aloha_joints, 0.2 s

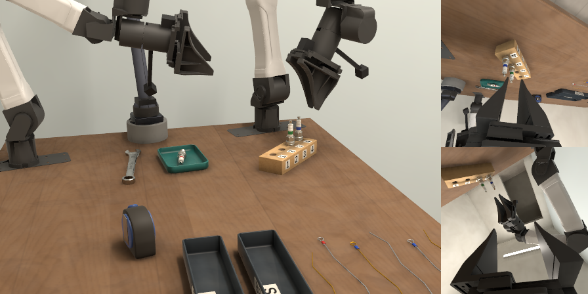R joints 73 -17 136 -18 87 12, 166 103 1001, 24 95 -20, -93 28 22, 75. L joints -15 -10 115 79 60 -107, 285 308 917, 7 -50 -86, 100 0 8, 24. Camera 1345 -323 1234, -88 34 -32, 37 93 -3
[-0.256, -0.182, 2.012, 1.384, 1.046, -1.872, 0.32, 1.270, -0.299, 2.373, -0.305, 1.522, 0.214, 1.00]

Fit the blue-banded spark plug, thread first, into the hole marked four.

[-0.288, -0.172, 1.943, 1.383, 1.063, -1.872, 0.32, 1.270, -0.299, 2.373, -0.305, 1.522, 0.214, 1.00]
